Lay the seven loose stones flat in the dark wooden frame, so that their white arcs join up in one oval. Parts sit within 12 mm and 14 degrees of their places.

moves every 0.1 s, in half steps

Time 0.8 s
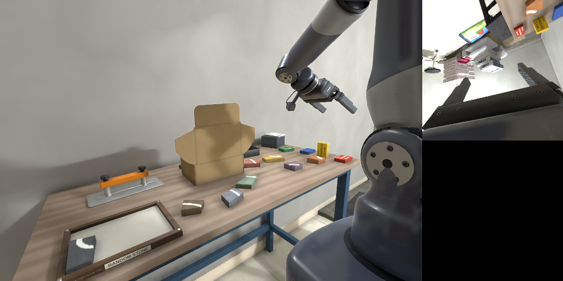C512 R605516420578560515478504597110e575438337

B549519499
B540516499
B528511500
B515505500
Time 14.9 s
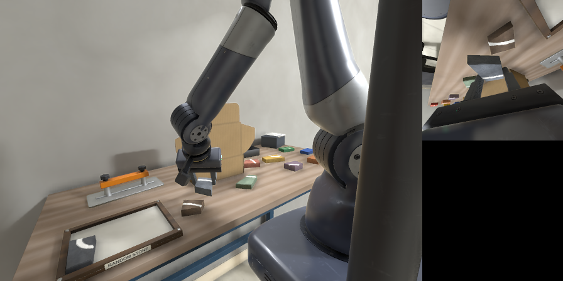C512 R489561383503582557400500505046e533442342

R415500476498464499500
R415502476497462501500
R415502476499462502500
R415504476499462502500
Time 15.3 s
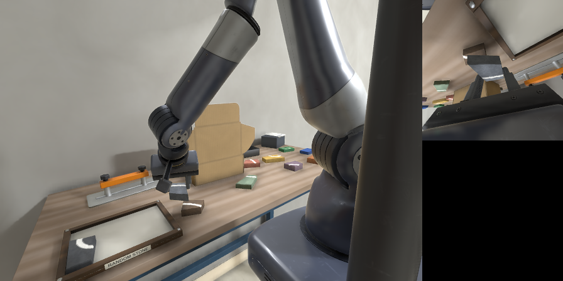C512 R470562378487583555403500477046e527444340

R416506474500462500500
R416508474500462500500
R416510474499464502500
R418514474499464502500
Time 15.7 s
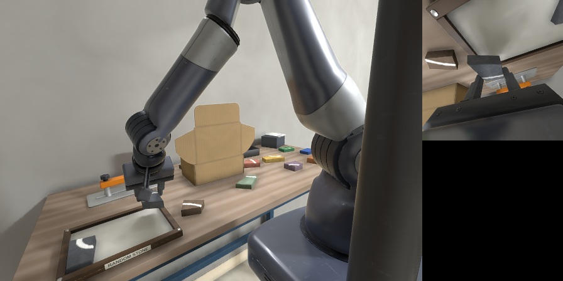C512 R451564372472583549413500451046e519448339

R420518473500464500500
R436522477500472500500
R453524484499482502500
R475520492499490502500
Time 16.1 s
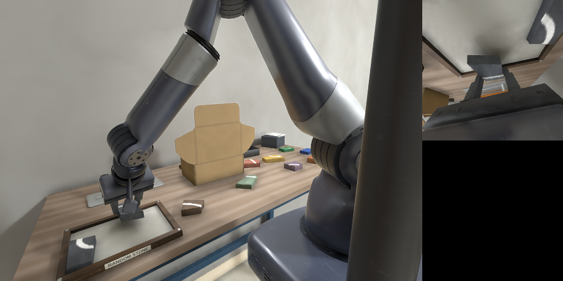C512 R437569368464583543423500436046e511453339

R493512497
R500504500
hold
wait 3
R501498498
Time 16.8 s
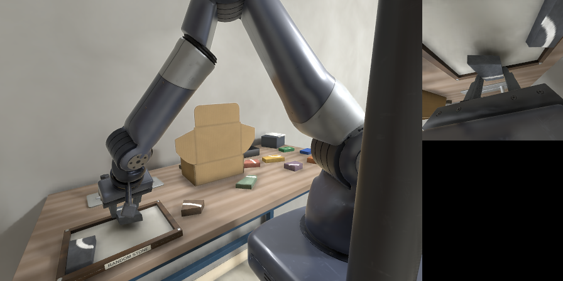C512 R437571368463583543424500435046e509455339

R501502498
R503506499
R502506501
R502506501
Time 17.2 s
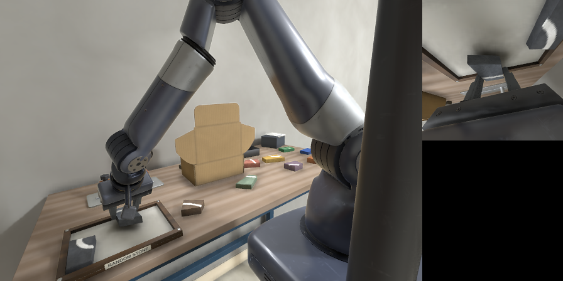C512 R437572367463583543424500435046e508455339

R502506501
R503506499
R503506499
R502506501
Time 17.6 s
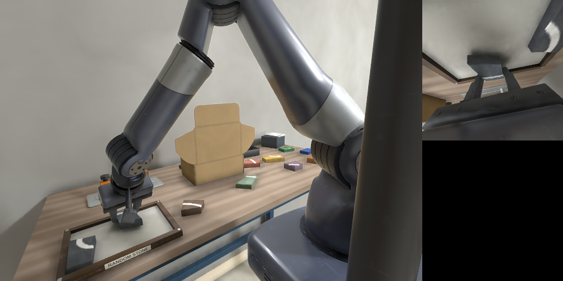C512 R437574367464583543424500435046e507456339

R502506501
R502504501
hold
hold
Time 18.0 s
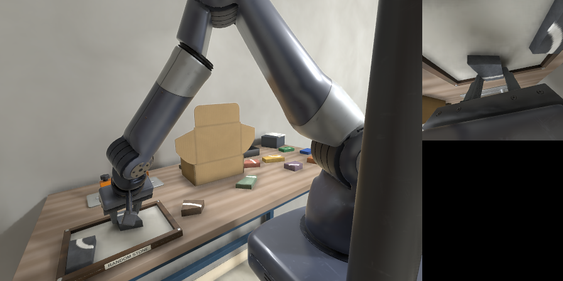C512 R436575368463582543424500435046e506457339

R503502499500500500510
R503502499500500500505
hold
hold
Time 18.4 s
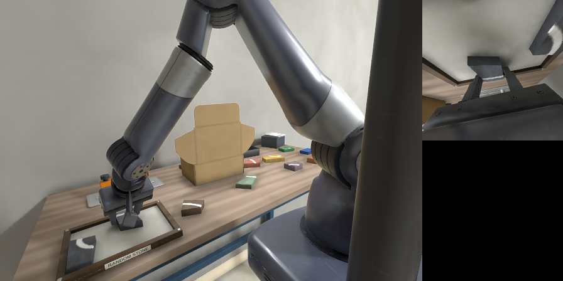C512 R436575367463582543424500435051e506457339

R502494501
R502486501
R507472503498502499500
R518452509498504499500
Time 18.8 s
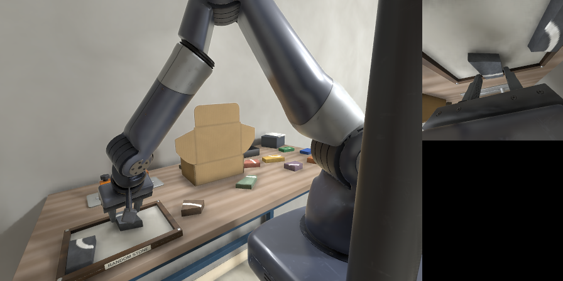C512 R437572368464583543423499436051e508455339

R535446520497512497500
R555456530492524493500
R569468538488534493521
R574478542488536493500
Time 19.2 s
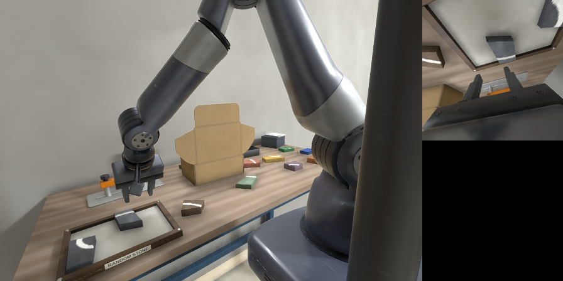C512 R447563374474586543414499449051e518448341

R574486542488536493500
R574488542488536493500
R577490540487536495500
R575492540486534497500
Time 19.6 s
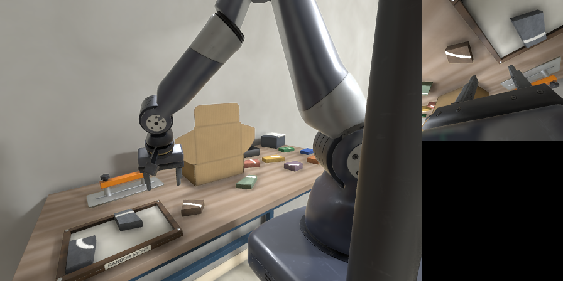C512 R464560383489591539403499474072e526445345

R574492542486536497500
R575492540486536497500
R573492539487534499500
R575492540487536499500
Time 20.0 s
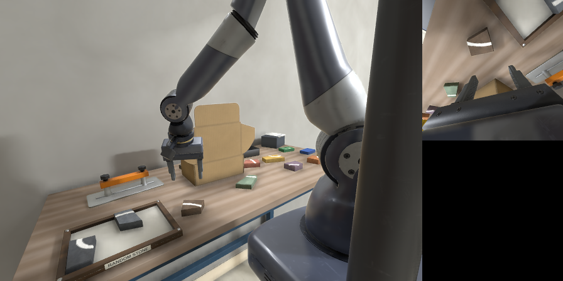C512 R479559392499595531400499500072e533442349

R573492539487536501500
R573490539487536501500
R571492538487534501500
R571492538486536503500
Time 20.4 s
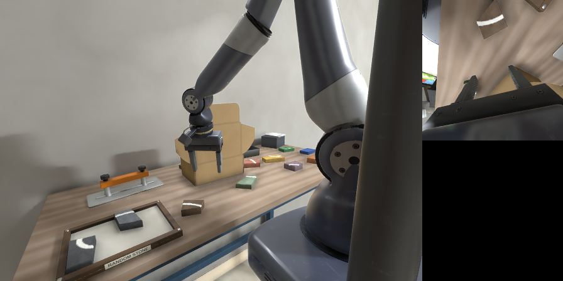C512 R495557400505598520404499527072e541441353

R570492540487536506500
R571492538489536506500
R569492538489534506500
R569492538489534506500
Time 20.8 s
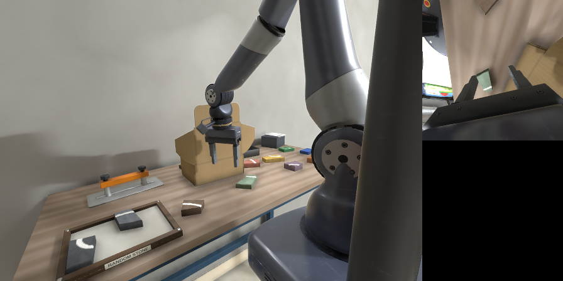C512 R510556409504600509415499552072e547440356

R569494538489536506500
R570496536491536507500
R571496534490536509500
R571496534490534509500
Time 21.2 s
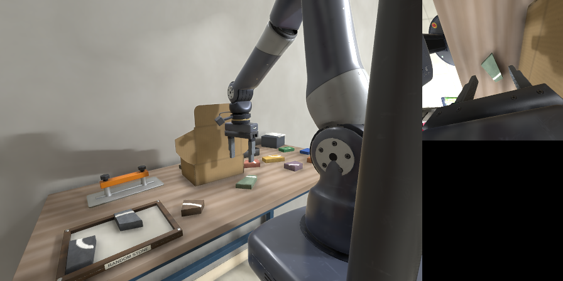C512 R524555416500600501430499571072e553440360

R571498534492534510500
R573500533494536510500
R572502530494536510500
R572504530493536512500
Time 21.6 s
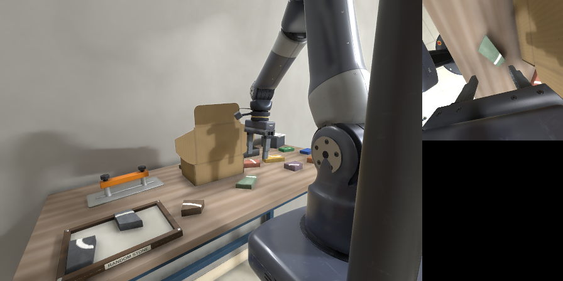C512 R541555424490599496454499589072e558441364

R572504530495536513500
R573504528496534511500
R573504528498534512500
R571506528497536514500
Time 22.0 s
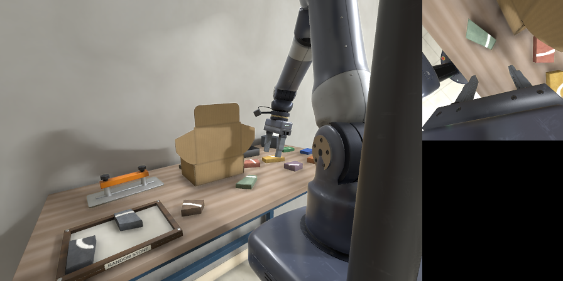C512 R555556430480598496476499597072e566443370

R573506528499536514500
R573506528499534513500
R573506528499534513500
R573508528501536513500
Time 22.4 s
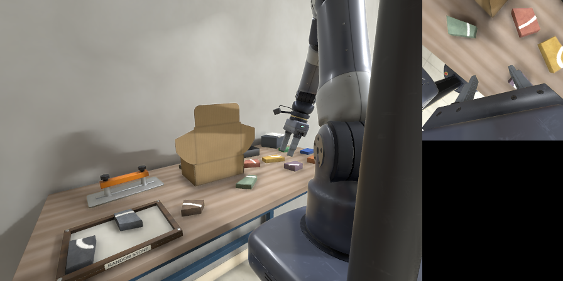C512 R573557437468595502506500600072e575446375

R575506529504536512500
R574504531504536512500
R574506531504534512500
R574506531504534512500
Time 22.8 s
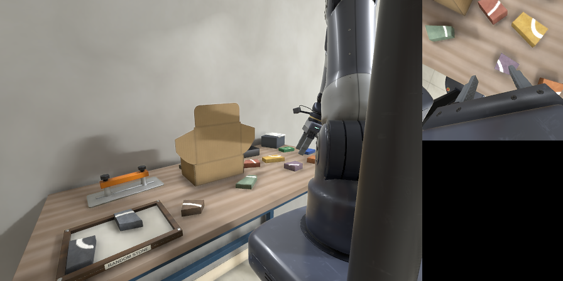C512 R590559444461591514532499595072e585450379

R576506532506536513500
R576506532508536512500
R576506532508536512500
R576506532508536512500
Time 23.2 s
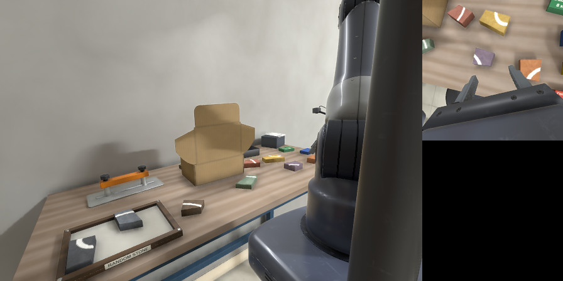C512 R606560451458586530557499582072e595455381

R575510533509536510500
R574514535510536508500
R565516536508530507500
R551520535507522505500
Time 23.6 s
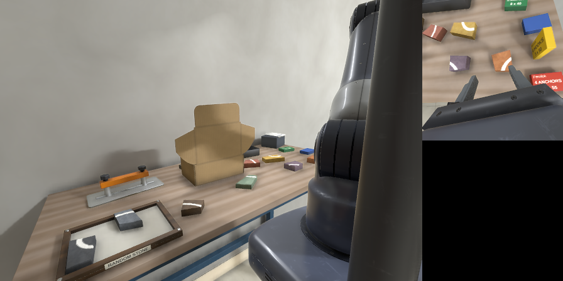C512 R622563458461580545576500565072e604461383

R530520527506514502500
R511514515
R502508507
R499502502500500500500
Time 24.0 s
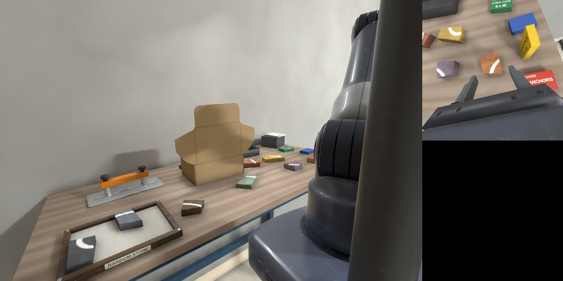C512 R627566463463579550580499561072e607464386

R498500499
hold
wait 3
R497498497
R495498496
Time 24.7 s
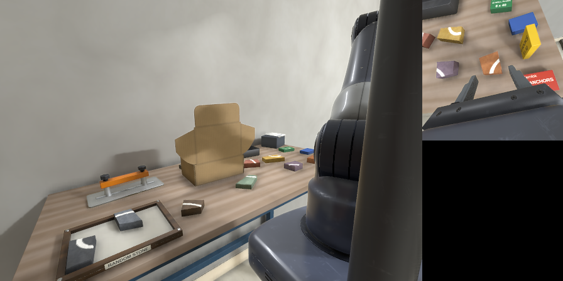C512 R627567463463579550580499561072e607464386

hold
hold
hold
R494508504
R488518508
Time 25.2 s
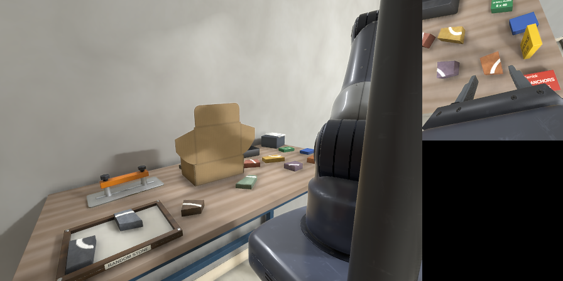C512 R626567462463579550580499561072e607465386

R482530514
R478536519498500499500
R479534520
R485528518
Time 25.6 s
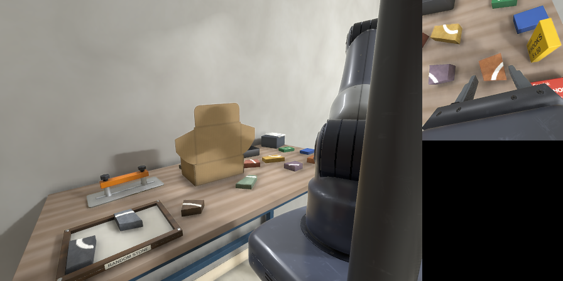C512 R622574467463579549580500561072e607469391

R491518512
R495512507
hold
R498500499
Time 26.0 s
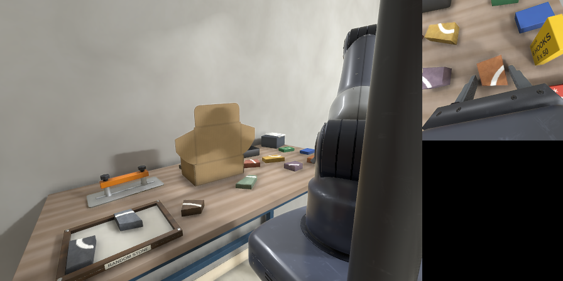C512 R620578469463579549580500561072e607471393

R498498499500500500460
R498498499500500500460
R499498497500500500460
R499500497500500500460
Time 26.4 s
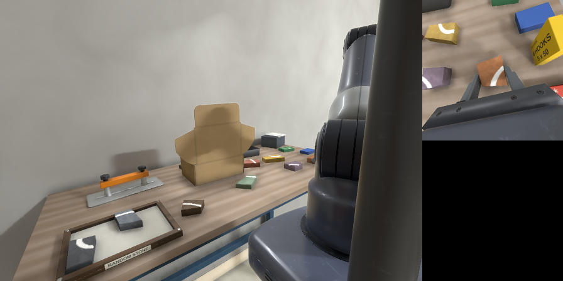C512 R620577469463579549580500561055e607471393

R499500497500500500490
R498500499500500500490
R498498499500500500490
R498492499
R499480497
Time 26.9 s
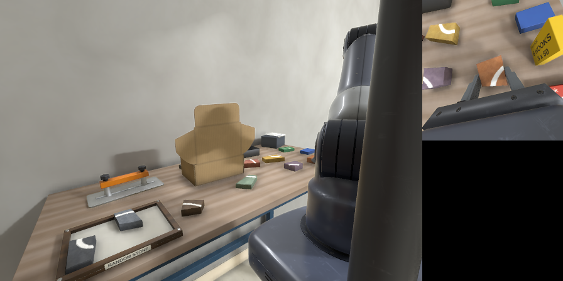C512 R620577469463579549580500561055e606470393

R493460495
R483446489
R464444477
R451448470
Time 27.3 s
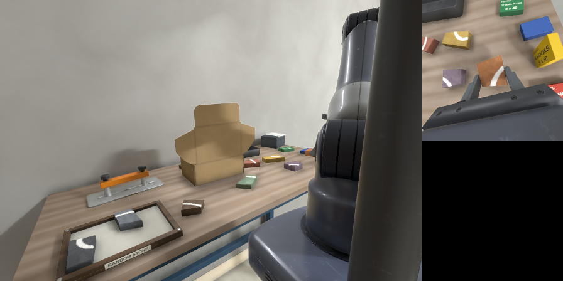C512 R615566465463579549580500560055e602463388

R456462474
R470478482
R485492490
R495496496
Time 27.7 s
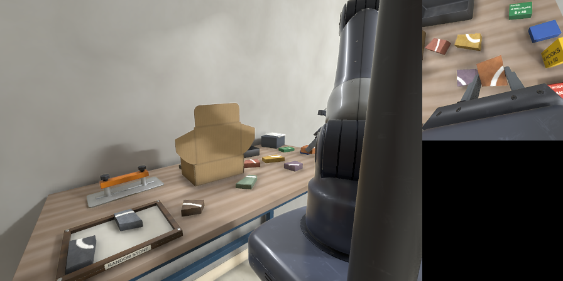C512 R609562462463579549580500560055e597457384

hold
hold
R488492491502502501500
R470486482
R446478468
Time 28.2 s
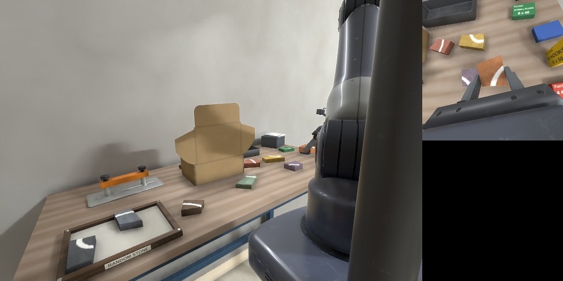C512 R605561460464579550580500560055e595455382

R427472456
R414472450500502500500
R408474445
R408474445499502502500
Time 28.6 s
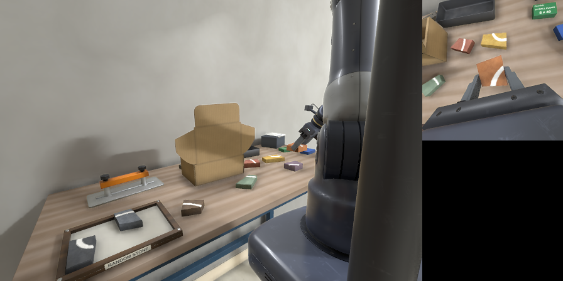C512 R586555449464579550581500559055e583446372

R408474445
R410474446
R410474446499500502500
R410476446499502502500
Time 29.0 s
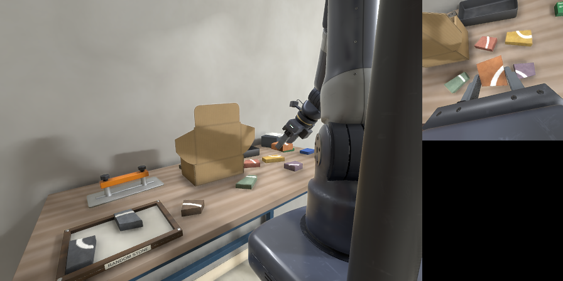C512 R566550437464579550582500558055e572439358

R410476446500502500500
R410474446
R411474448
R413476449499502502500
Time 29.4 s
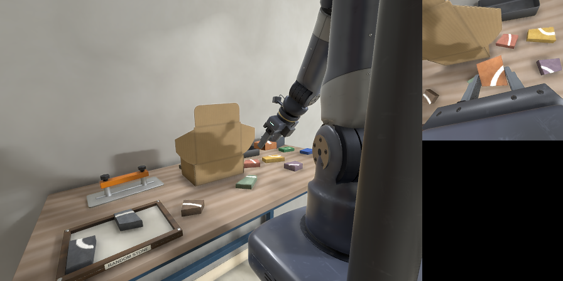C512 R546545425465579551582500557055e564436341

R418480451
R427484456
R437486463
R446488468500502500500
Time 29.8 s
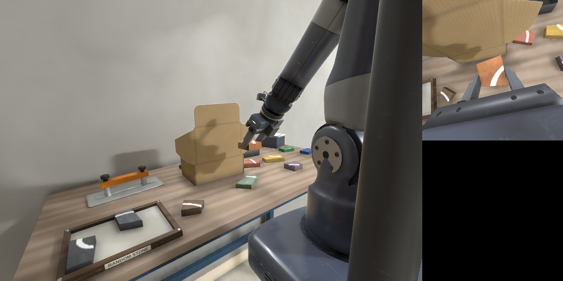C512 R532542417465579551583500556055e565436329

R453492473
R457494477
R461496478
R465498480
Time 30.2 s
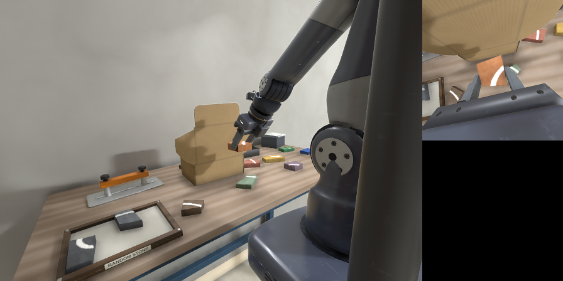C512 R521541411466579551583500555055e568437326

R469498481
R472498483499502502500
R472498483
R470500484
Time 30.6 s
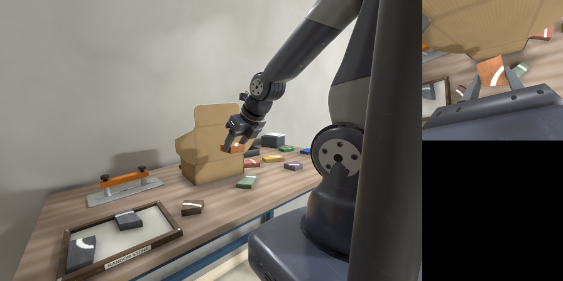C512 R514541407466579551584501555055e570437327

R470500484
R470500484
R470502482
R467504481502502501500
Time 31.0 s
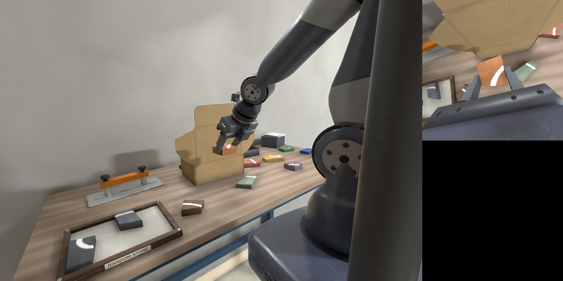C512 R508541404465579551584501555055e569436329

R463504479
R459504478
R456506474
R448510469499502502500
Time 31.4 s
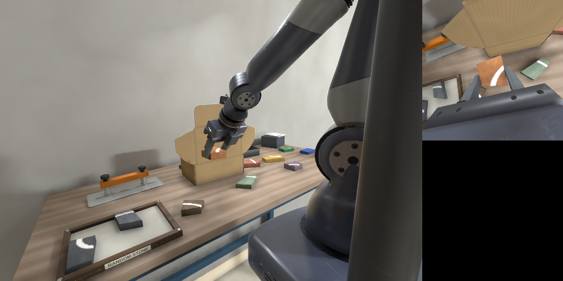C512 R498543398466578552584501554055e566436334

R438514465
R424518458
R416520452499502502500
R410522450
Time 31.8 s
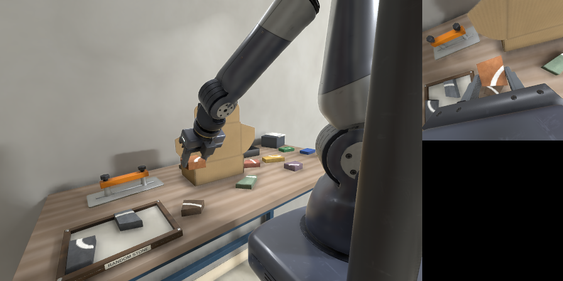C512 R481547388466578552585501553055e554437339

R408522449499502502500
R410522450
R413520449499502502500
R411522448
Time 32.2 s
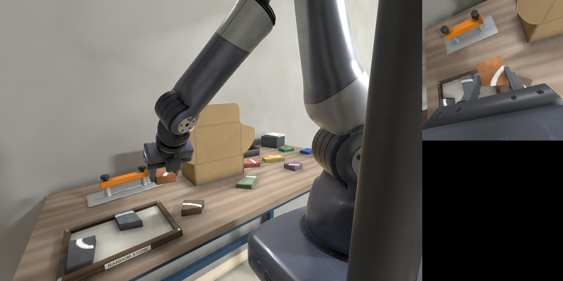C512 R460553377467578553586502551055e535441340

R411522448
R410520450500502500500
R410520450
R411522448499502502500
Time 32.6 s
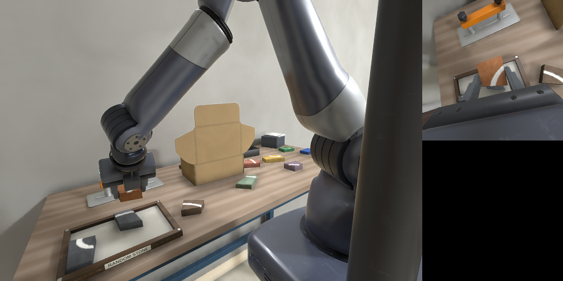C512 R440558366468578553587502550055e518448336

R411524448
R414526451
R421530454499500502500
R439530463
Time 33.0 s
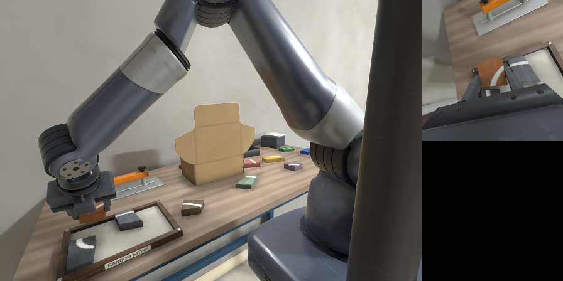C512 R421565355468579553587503549055e503459330

R458528475
R479520488
R493512495
hold
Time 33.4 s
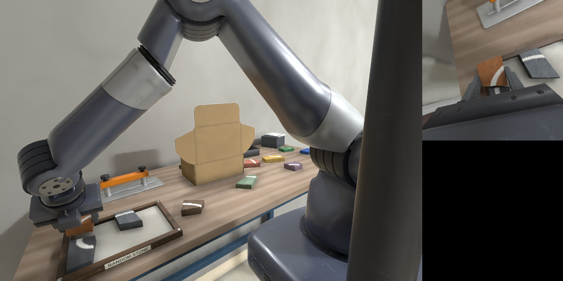C512 R417569352468579553587503549055e497465328

hold
R502498501
hold
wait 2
R504496501
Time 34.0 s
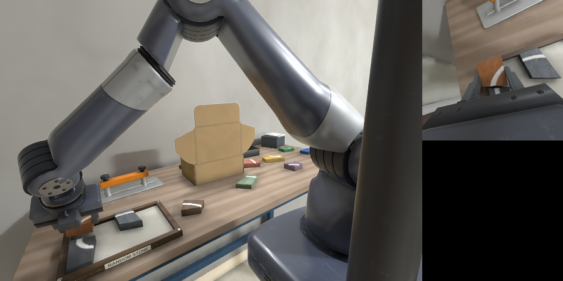C512 R417569352467579553587503549055e497465328

hold
R504496501500502500500
hold
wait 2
R504500500
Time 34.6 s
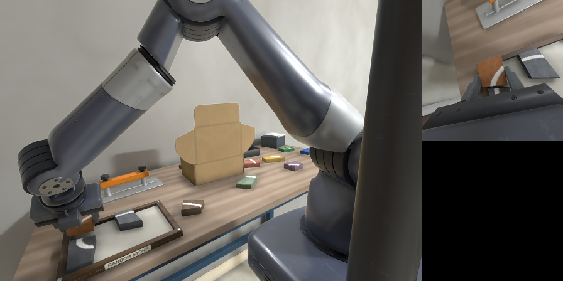C512 R417569353468579553587503548055e497465328

R509502499
R507504498
R504504500
R502506501
